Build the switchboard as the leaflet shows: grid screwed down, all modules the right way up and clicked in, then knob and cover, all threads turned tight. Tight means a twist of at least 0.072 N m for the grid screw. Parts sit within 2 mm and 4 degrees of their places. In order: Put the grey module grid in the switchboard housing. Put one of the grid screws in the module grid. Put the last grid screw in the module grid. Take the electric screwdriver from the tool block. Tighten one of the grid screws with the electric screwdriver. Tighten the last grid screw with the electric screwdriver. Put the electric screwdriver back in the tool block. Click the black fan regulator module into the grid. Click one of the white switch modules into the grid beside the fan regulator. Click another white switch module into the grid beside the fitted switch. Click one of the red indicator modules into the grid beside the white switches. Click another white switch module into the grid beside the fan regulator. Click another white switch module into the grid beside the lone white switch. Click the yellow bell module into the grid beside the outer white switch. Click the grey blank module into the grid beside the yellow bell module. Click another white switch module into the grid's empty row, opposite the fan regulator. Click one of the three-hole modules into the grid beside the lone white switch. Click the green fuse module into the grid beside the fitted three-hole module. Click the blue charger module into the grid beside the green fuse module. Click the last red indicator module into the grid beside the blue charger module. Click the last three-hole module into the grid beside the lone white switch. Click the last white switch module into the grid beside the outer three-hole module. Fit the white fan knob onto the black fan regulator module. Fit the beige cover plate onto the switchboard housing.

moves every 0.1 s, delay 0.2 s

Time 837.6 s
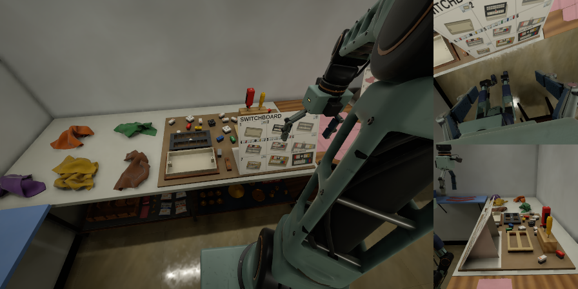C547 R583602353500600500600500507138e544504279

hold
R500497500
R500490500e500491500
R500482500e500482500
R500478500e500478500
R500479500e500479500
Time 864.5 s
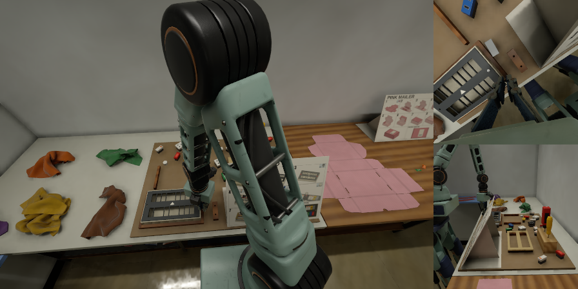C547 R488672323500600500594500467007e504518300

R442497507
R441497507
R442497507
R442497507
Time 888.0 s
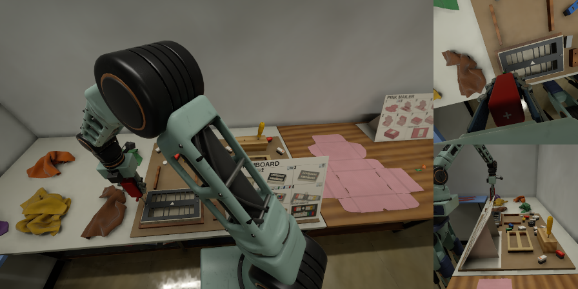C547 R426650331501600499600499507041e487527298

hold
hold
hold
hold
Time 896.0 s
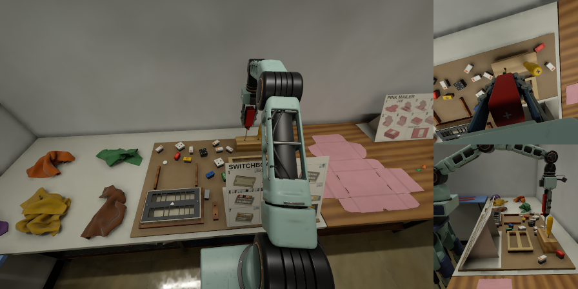C547 R550642428502600499600499507041e542552342

R500505500
R500505500
R500505500
R500504500
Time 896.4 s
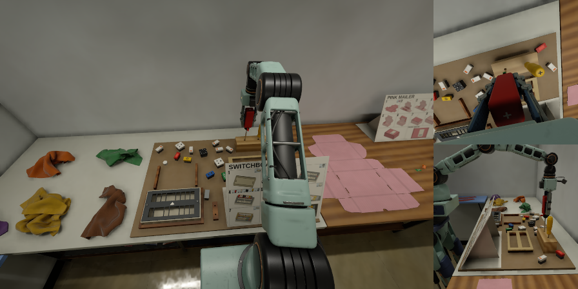C547 R549644428502600499600499507041e542553343

R500504499
R500502499
R500500500
hold
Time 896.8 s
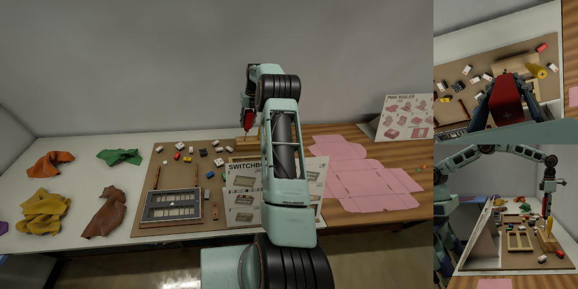C547 R549647428502600499600499507041e542554343

hold
R500503499
R500508499
R500519500
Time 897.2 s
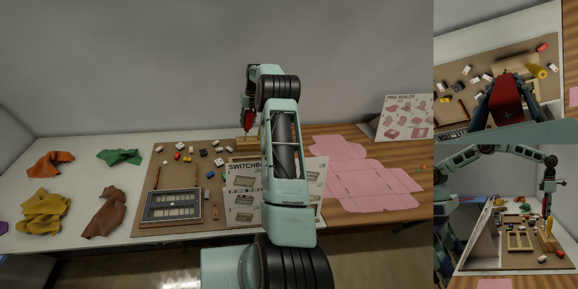C547 R549647428502600499600499507041e542554343

R500531500
R500539500
R500521500
R500508499
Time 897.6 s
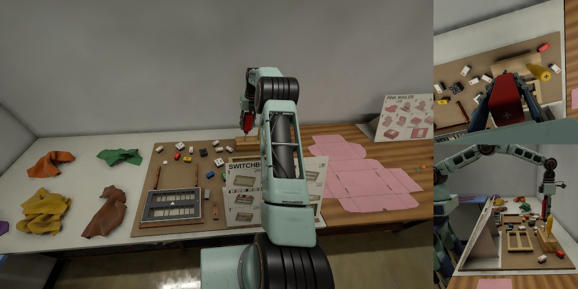C547 R549650429502600500600498507041e542556345

R500505500500500500521
hold
hold
R500500499
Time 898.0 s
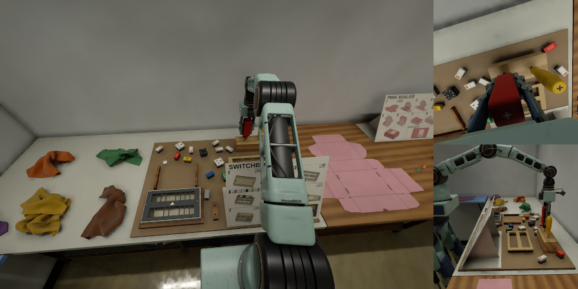C547 R549660428501600499600499507043e542559346

hold
R500497500
R500491500
R500475500
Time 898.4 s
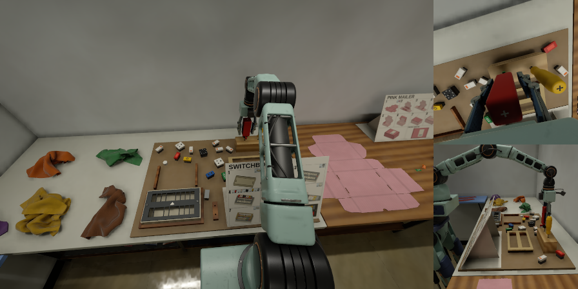C547 R549660428501600499600499507062e542559346

R500459499
R500446499
R500443497
R499453490500503501500
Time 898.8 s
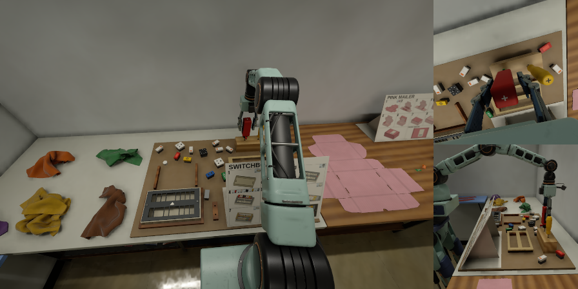C547 R549650428501600499600499507062e542555344

R498470480500508501496
R497493466500515500500
R494514455500520500500
R486525457500522500500
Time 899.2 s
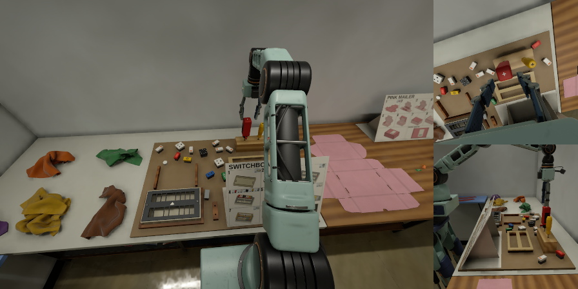C547 R549631425501600500600499503062e542542337

R476526468499522500500
R462527484499523500500
R451527497499523500500
R446527503499522500500
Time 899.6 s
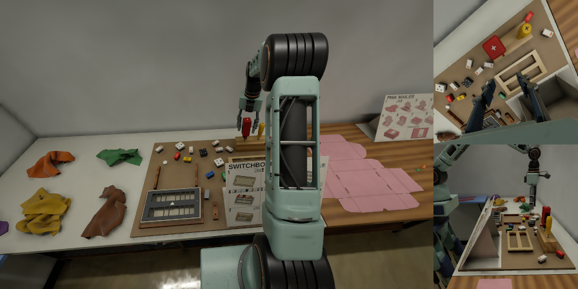C547 R542638407501600500595499469058e537530327

R444527505500522500500
R444526505501523500500
R444526505501523501500
R443527505501523501500
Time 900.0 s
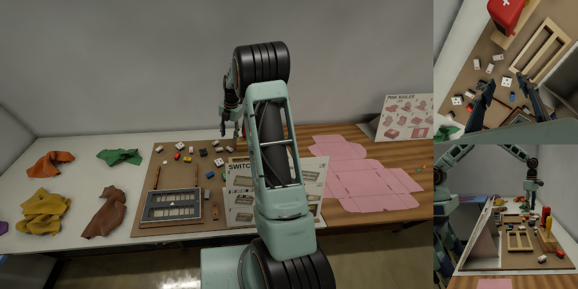C547 R523649406501600499581499442058e523536330

R445527506501522500500
R444527505500522501500
R447526505501521501500
R459525504501517500500
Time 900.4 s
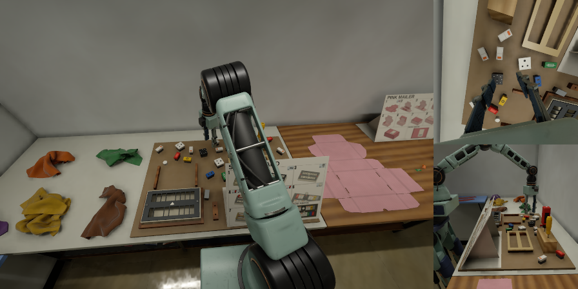C547 R498660408501600500556499417058e508547334

R472522502501512501500
R487514502501506501500
R495506501
R500502500
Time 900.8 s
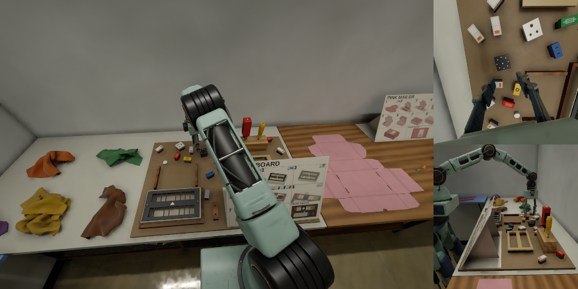C547 R477673410500600499529499404058e498560336

hold
hold
hold
R500500500
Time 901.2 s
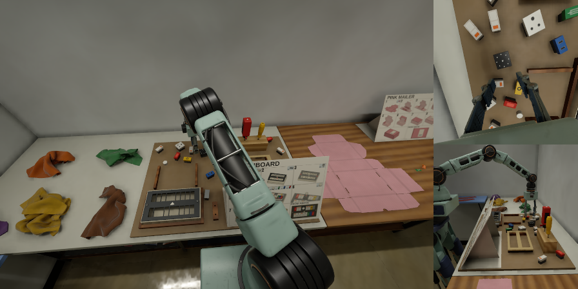C547 R475675411500600500528500404058e497561336

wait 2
R504500501
R510500502
R521501505
R528503507
R524510505499500500500
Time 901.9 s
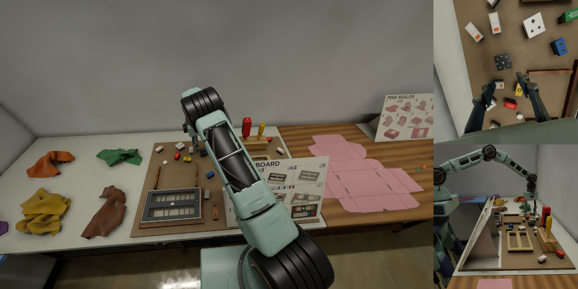C547 R478675411500600500528500404058e498561337

R511516502
R503520501
R501519501
R501514500
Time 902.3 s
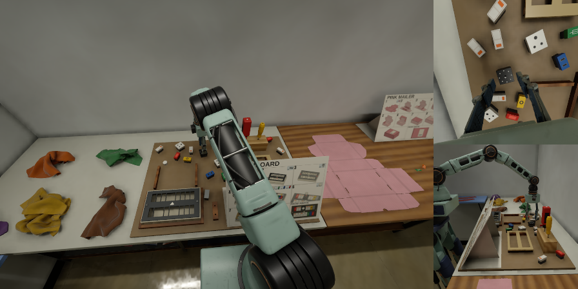C547 R486679413500600499528499404058e502562340

R500507500
hold
hold
R500500500500500500476
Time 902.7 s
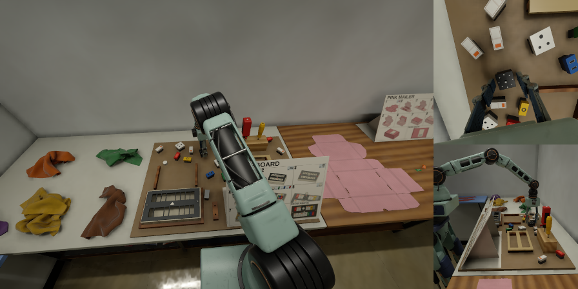C547 R487685413500600499528499404058e502566341

hold
hold
hold
hold
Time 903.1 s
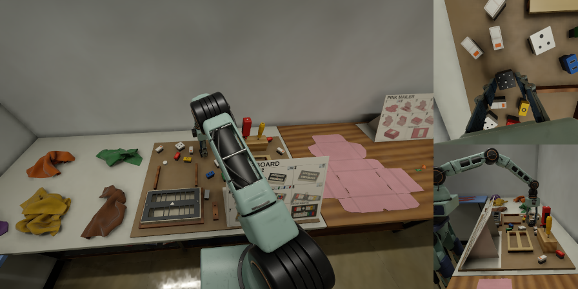C547 R487685413500600499528499404051e502566341

hold
hold
hold
R500499500
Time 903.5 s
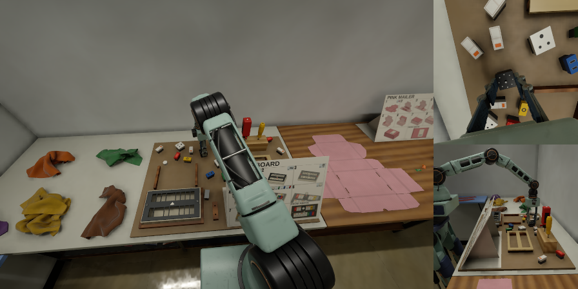C547 R487685413500600499528499404043e502566341

R500496500
R498487497500499500500
R496480491500496500500
R489480478500488500500
R483485464500481500500
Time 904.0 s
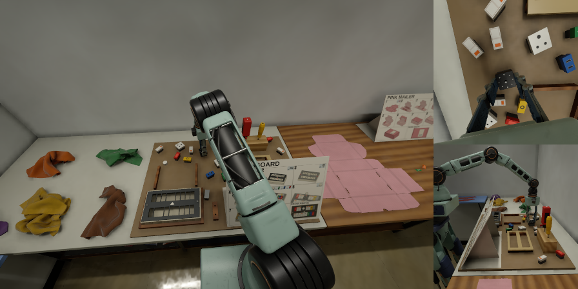C547 R486681412500600500529500404043e502564340

R478490453500476500500
R475493448500473499500
R475494448499472499500
R475494448499472500500
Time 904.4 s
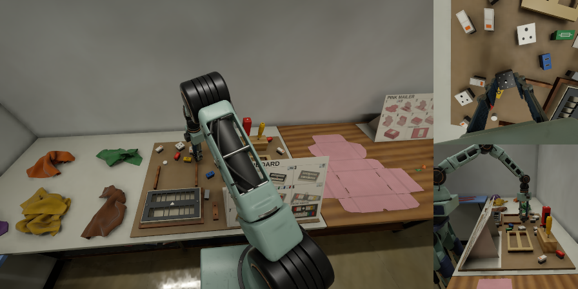C547 R478675395500600501557501418043e499550332

R475494448499473500500
R475494447499472500500
R474494447499472499500
R475495448499473499500
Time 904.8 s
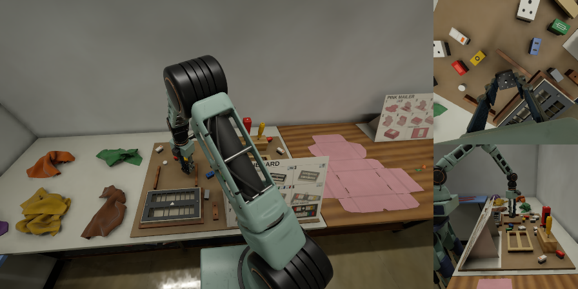C547 R468673375500600501583501444043e496538321

R475495449499473500500
R477496452500474500500
R482501462500480500500
R489506475499488500500
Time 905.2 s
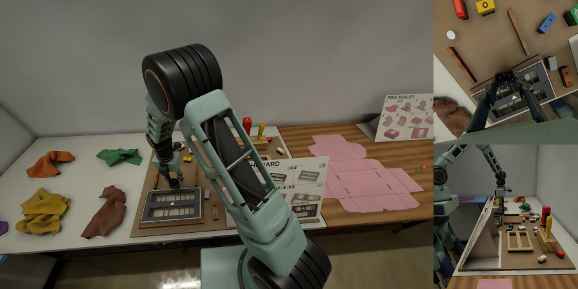C547 R457670352500600500599500484043e493531311

R495506489499494500500
R498504497499498500500
hold
hold
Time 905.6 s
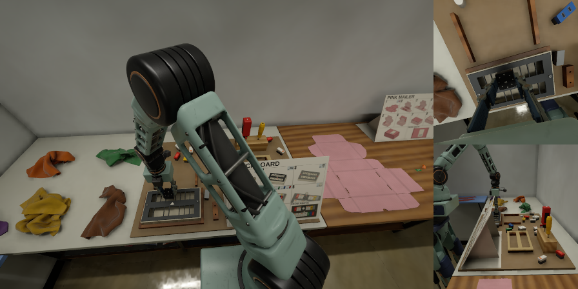C547 R451672340500600500600500506043e490530306

hold
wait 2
R501501500
R502502499
R502504499500499500500
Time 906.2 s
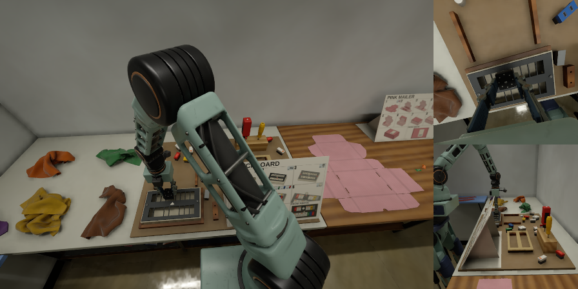C547 R451672340500600500600500506043e490530307

R501505499
R500505500
R500505500
R500505500
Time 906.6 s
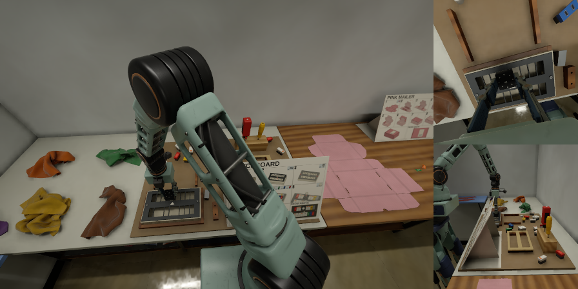C547 R452674340500600500600500507043e490531308

R500506500
R500506500
R500506500
R500505500
